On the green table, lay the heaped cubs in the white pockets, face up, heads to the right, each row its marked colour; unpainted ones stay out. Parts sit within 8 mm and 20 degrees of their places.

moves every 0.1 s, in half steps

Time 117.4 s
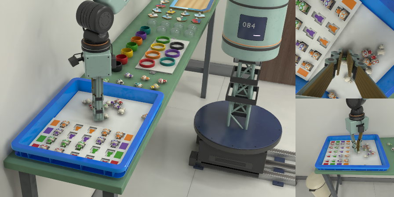C531 R463705566500600500481500598015e533567645

R500500502500500500500
hold
R500496500
R500478500
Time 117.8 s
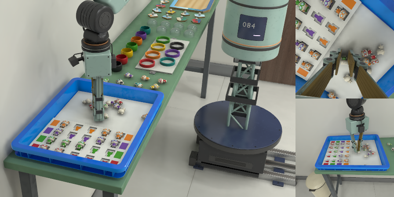C531 R463705567500600500481500598021e533566645

R504460500500498502500
R523460507499488506500
R544478513497478512510
R550498514496478515500
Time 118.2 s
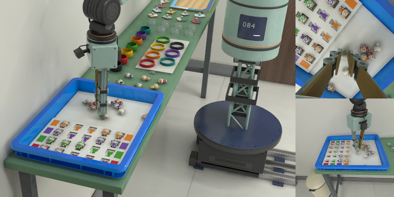C531 R467699568496600498474501596021e537554647

R542506511497482512500
R521508508
hold
R500500500
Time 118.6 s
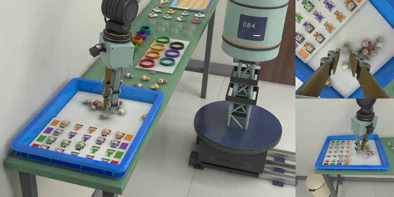C531 R473700569490599496466501594031e542546647

hold
hold
hold
R496514498500498500500
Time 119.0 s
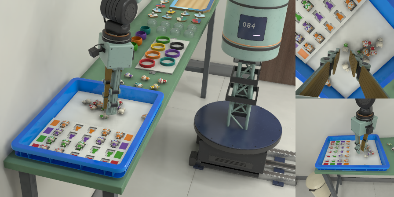C531 R473700569491599496466500594031e542546647

R494526499
R494532499
R498522498500500502500
R500512500
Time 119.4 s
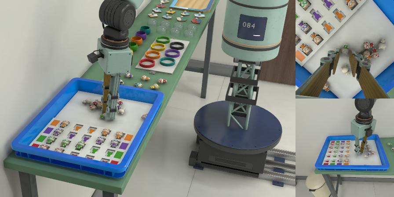C531 R472704569491600497465500594031e540551645

R500506500500500502488
hold
hold
hold
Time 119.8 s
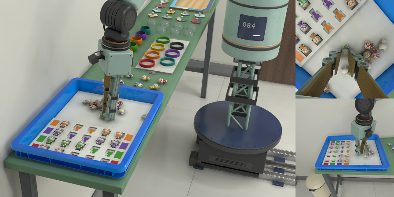C531 R472706569490599497465500594021e541551645

R500496500
R500482500
R500464496498504498500
R497452478490524499500
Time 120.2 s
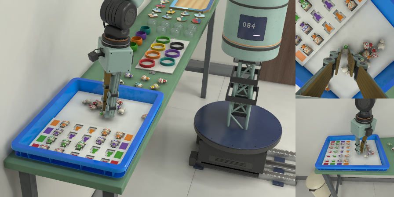C531 R472703569490599496465500594021e541548646

R493454459484548498500
R491466443475568495500
R489482437471580491500
R487494437467584490500
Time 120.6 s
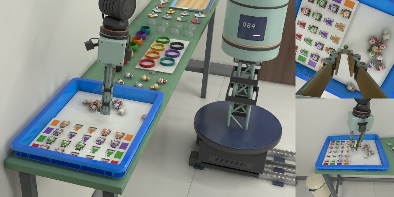C531 R470695559489598486510515598021e542546647

R489496439464584486500
R489498441464584484500
R489500443463584480500
R491504441463584476500
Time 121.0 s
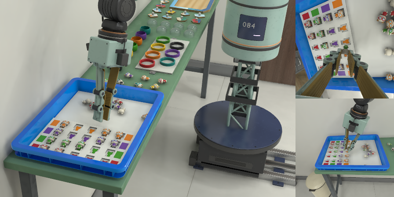C531 R468694546487595471566530569021e541548646

R489502443461582472500
R489504441460580470500
R487506439460578468500
R488510433462572466500
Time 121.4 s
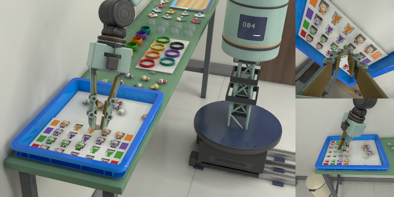C531 R466695534484588456596523513021e540551645

R488512435464566466500
R489512443470552471500
R491514457478534480500
R495508474487516491500
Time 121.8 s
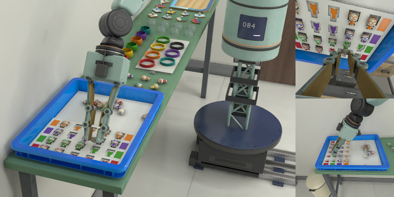C531 R464697523483582446596502473021e539559643

hold
hold
R500502500498500500500
hold
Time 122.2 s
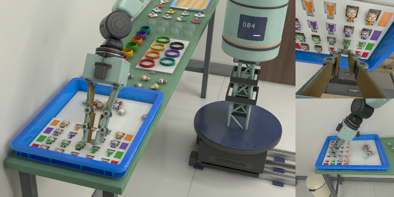C531 R464698522483581444596500470021e539560643

hold
R500504500496500500500
R500510500494500503500
R498518500494500503500
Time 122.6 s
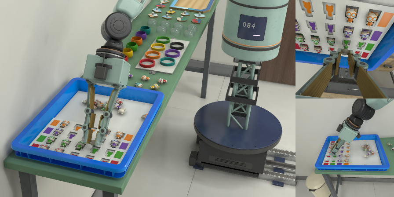C531 R464699522482580442595500470021e539560643

R500522500496500502500
R500522500
R500514500
R500506504
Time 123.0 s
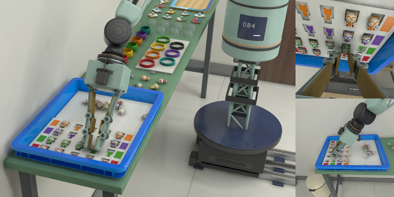C531 R464703521481579441595500470021e538562642

R501500508
R503496510
R503494510
R506492513
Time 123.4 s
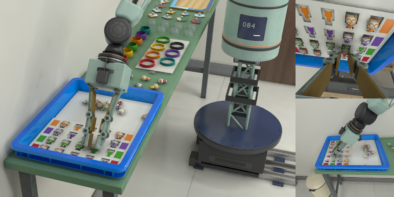C531 R464702523481578441595501470021e538561643

R506494517
R506496519
R506500519
R506502519
